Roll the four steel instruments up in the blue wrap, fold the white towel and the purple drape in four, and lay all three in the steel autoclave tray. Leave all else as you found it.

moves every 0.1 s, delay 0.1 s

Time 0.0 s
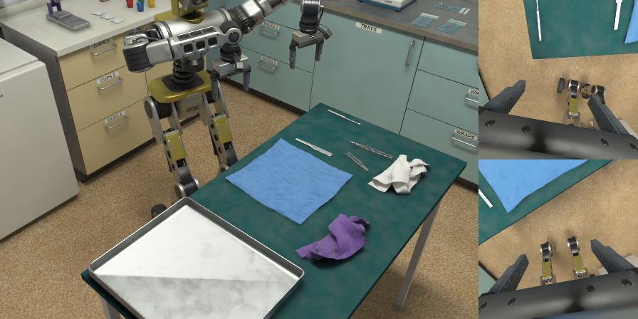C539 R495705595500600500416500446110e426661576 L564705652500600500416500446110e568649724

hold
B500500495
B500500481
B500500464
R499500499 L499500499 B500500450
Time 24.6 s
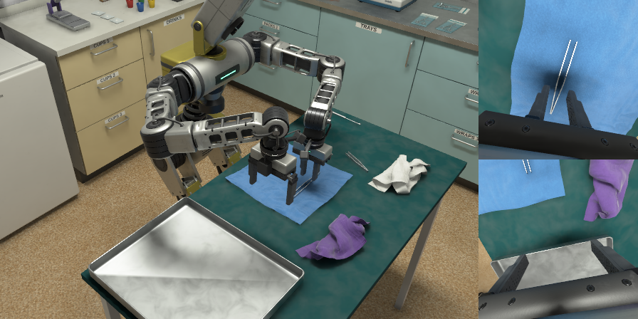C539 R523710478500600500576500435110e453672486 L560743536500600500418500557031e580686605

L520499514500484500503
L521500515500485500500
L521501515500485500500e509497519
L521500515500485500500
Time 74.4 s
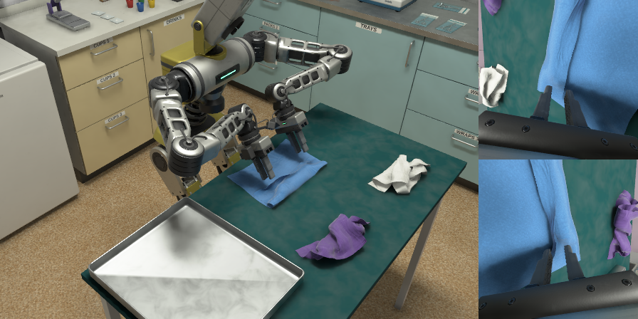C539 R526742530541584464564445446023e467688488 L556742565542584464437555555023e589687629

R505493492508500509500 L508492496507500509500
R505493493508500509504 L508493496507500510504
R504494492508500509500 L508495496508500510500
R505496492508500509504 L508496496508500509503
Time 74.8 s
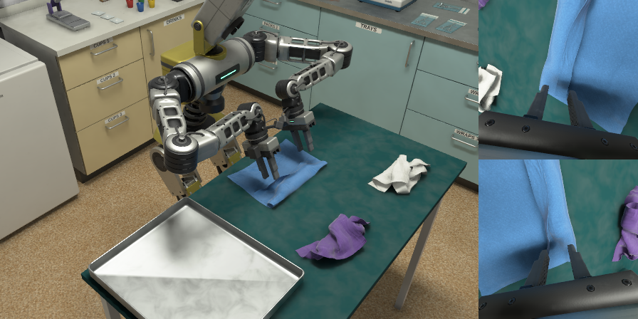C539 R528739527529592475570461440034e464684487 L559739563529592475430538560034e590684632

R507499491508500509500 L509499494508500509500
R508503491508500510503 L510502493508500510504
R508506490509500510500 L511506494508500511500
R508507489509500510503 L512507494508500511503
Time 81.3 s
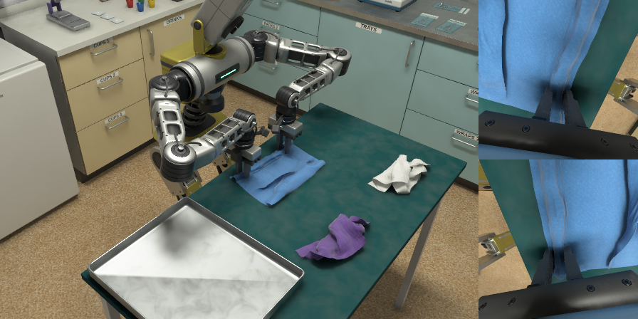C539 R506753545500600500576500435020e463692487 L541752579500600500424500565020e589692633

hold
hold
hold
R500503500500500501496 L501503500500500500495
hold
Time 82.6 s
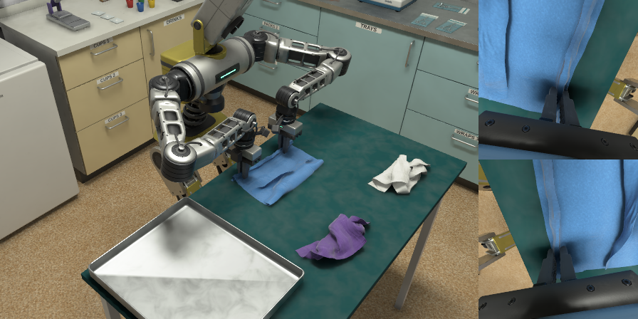C539 R506753545500600500576500435002e463692487 L541752579500600500424500565002e589692633

R499503500500500500505 L500503501500500500505
hold
R500502500500500501497 L500503501501500500497
R500503500
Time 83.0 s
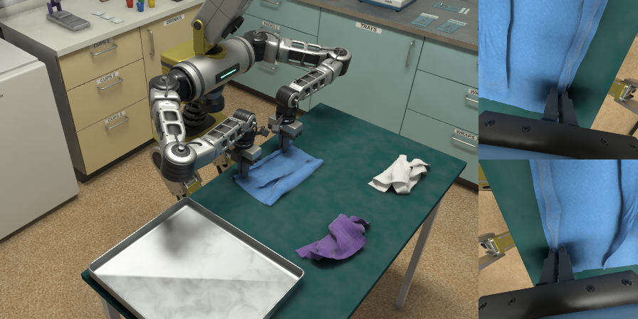C539 R506753545500600500576500435002e463692487 L541752579500600500424500565002e589692633

hold
hold
hold
R499503500500500500504 L500503500500500500504
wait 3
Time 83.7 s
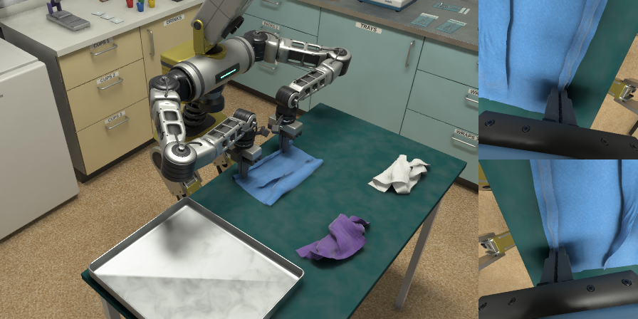C539 R506753545500600500576500435002e463692487 L541752579500600500424500565002e589692633

hold
R501497498501500501500 L501498500501500501500
R502491497501500502500 L502493499
R503488497501500502500 L503489498501500502500
R503487498502500502500 L503488498502500502500
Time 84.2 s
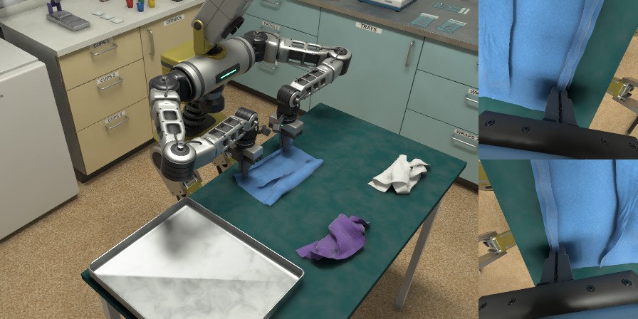C539 R506749544498600501576502435002e463691487 L542750579498600501424497565002e590691633

R503487497502500502500 L503488498502500502500
R502487497501501502500 L502488498
R503487497501501502500 L503489498501500501500
R504488497502500502500 L503490498502500502500
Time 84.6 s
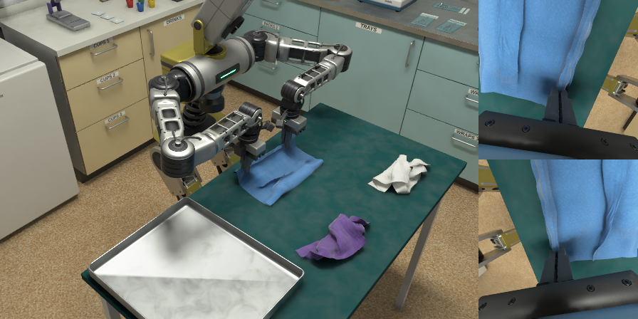C539 R508743543495600504575506434002e463688486 L543744578496600504424494565002e590688633

R504489496502500502500 L504490497502500502500
R504489495501500502500 L505490496502500502500
R505489495501500502500 L505491496
R506490495501500502500 L505491496502500501500
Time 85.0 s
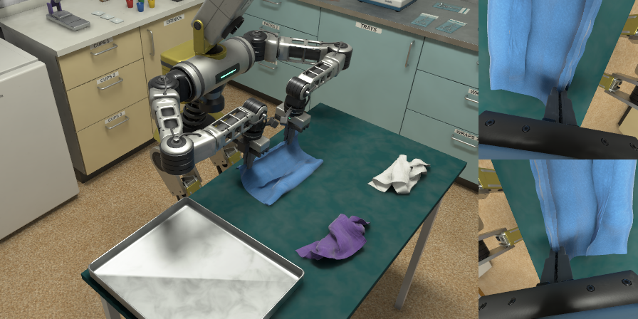C539 R510738541492599507575510435002e463685486 L545740576493600506424490565002e590686632

R506490495501500502500 L506491496502500502500
R506490495502500502500 L506492496
R506491495502500502500 L506492496501500502500
R506492494501500502500 L506492495502500502500
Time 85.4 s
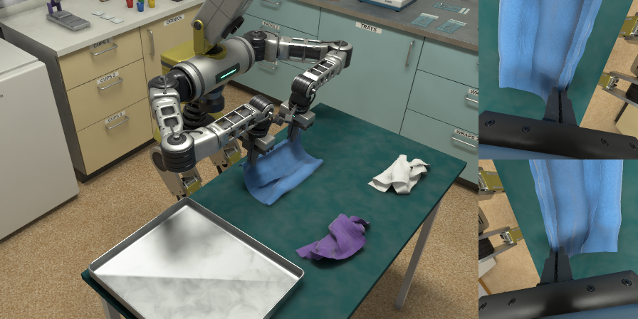C539 R513734539489599509575514435002e464684486 L547736574490599508425487564002e590685632

R508492494501499502500 L506493495
R508493493501500502500 L507494495502500501500
R508494493501500502500 L508495494502500502500
R509494492502500501500 L508495493502500502500
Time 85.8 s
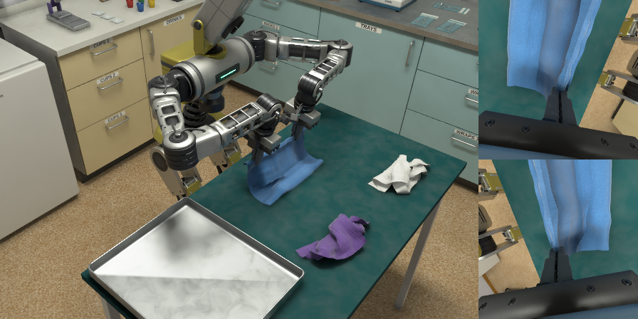C539 R516730536487598511575517436002e466682487 L550733572487599511425483564002e590684630

R509494492502500502500 L508495494
R508495492501500502500 L508495494501500501500
R509495493501500502500 L508496494502500502500
R509495493501500502500 L508496494502500502500
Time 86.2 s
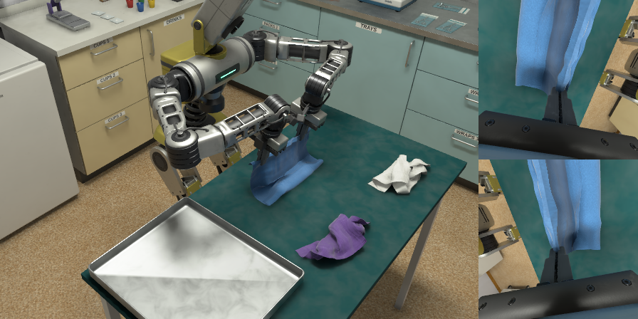C539 R520728532484598514574521436002e468682488 L554731569484598514426479564002e589683628

R509497492501500502500 L508497493501500502500
R509498492501500501500 L509498493501500502500
R509499491502500501500 L509500493502500501500
R510500491502500502500 L509500493502500501500
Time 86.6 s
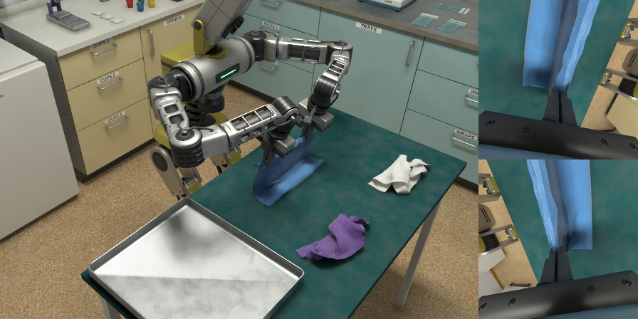C539 R524727529482597516574524437002e469682488 L557730566482597515426476563002e589683626

R510500491501500502500 L509500493502500502500
R509500492501500502500 L509500494
R509500492501500502500 L508500493501500501500
R510501491501500502500 L509501493502500502500
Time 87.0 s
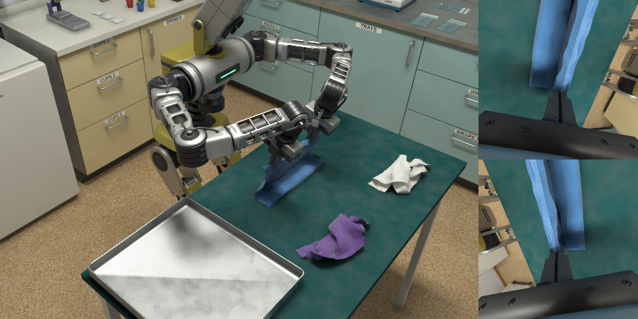C539 R528727525479596518573528437002e473682490 L561730562479596518427473562002e588683623

R511503491501500502500 L509502493502500502500
R511504491501500502500 L510503493501500502500
R510504491502500502500 L510504492502500502500
R510505491502500502500e508499504 L510505492e498500493
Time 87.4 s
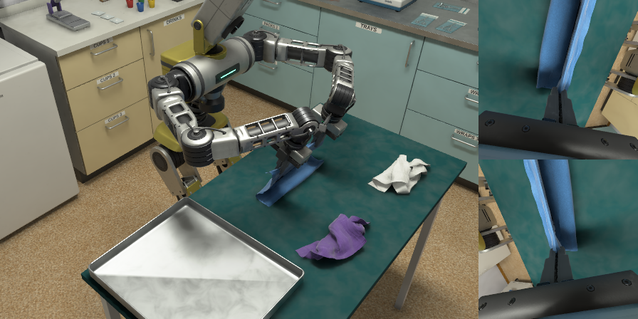C539 R533728521476595520572531438002e476683491 L565731559476595520428469562002e587684620

R511506490501500502500 L509506492502500501500e497498491
R510505491501500502500 L509504493502500502500e496501489
R506503495 L506502496
hold
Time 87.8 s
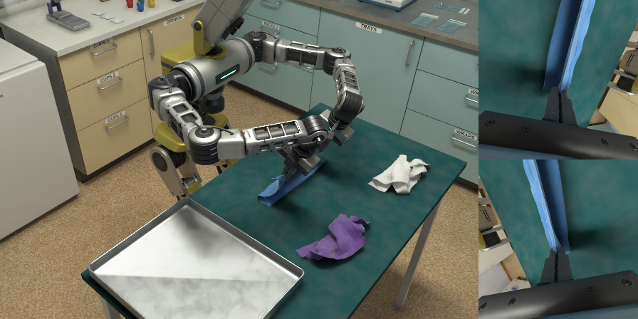C539 R537730517473593523571536439002e481683493 L569733556473594523429465561002e585685615

hold
hold
hold
R502503497 L503503498
R505507495501500501500 L505506496501501501500
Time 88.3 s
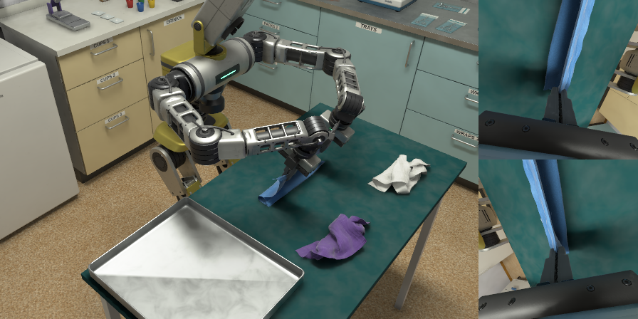C539 R537730517473594523571535439002e481683493 L569733556474594523429465561002e585685615

R507509494502500502500 L506507495502501502500
R507508494 L506507495
R506507494501500501500 L506507495501500501500
R506508495501499501500 L505507495501500501500
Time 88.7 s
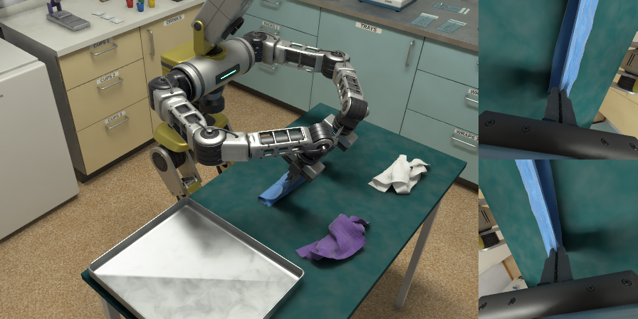C539 R540734515472593525570538439002e484685495 L571736554472593525430462560002e583686612

R506509495501499502500 L505507496501500501500
R506508495 L505507496501500502500
R506509495501500501500 L505507496502500502500
R505510496501500501500 L504508497502500501500
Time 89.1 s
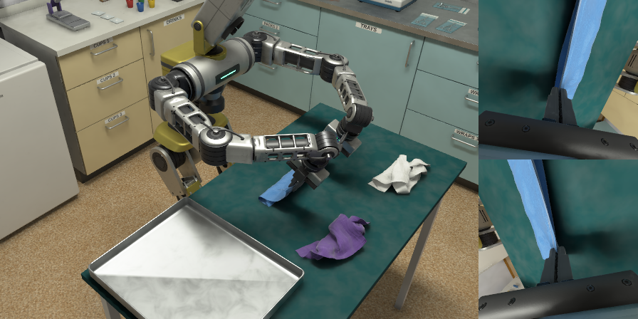C539 R543738512469591526570540441002e488687498 L574739552469591526431459560002e581688608

R504510496501500502500 L504509497501500501500
R504510497501500502500 L504509497501500502500
R504511497501500502500 L503509497
R503511497501500502500 L502510498502500501500
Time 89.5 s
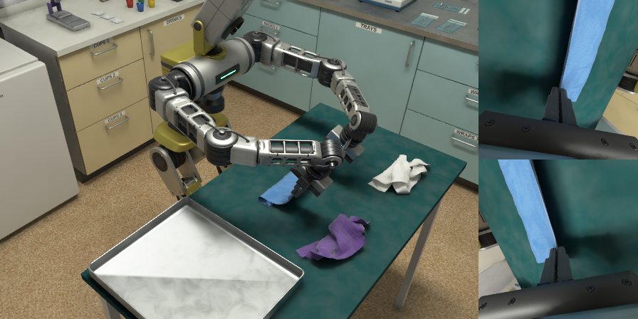C539 R545742511467590528569543441002e491689500 L575742550467590528432457559002e580690606

R502510498501500501500 L502510499
R501511499 L501510499501501501500
R501512499501500501500 L501510499
R500511500 L500510500500500501500
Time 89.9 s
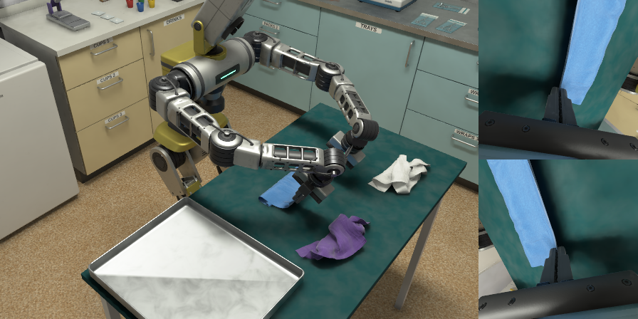C539 R546747510465589529568546442002e494692503 L576747549466589530433454558002e578693602

R500506500
R500502500 L500501500
hold
hold
